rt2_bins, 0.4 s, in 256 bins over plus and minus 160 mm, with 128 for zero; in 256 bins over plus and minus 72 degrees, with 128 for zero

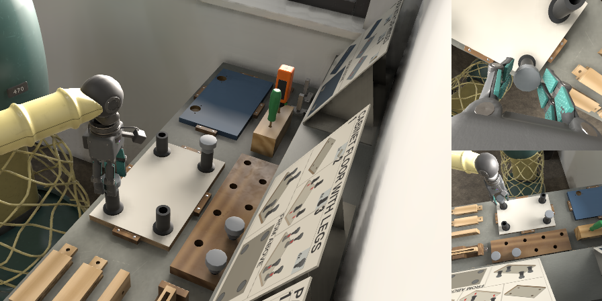R 612 -38 118, 1 0 -100, 49 -87 0, 57. Camera 1275 -552 894, -43 64 -63, 79 61 9

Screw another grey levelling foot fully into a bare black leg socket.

0 128 129 127 128 129 184 215
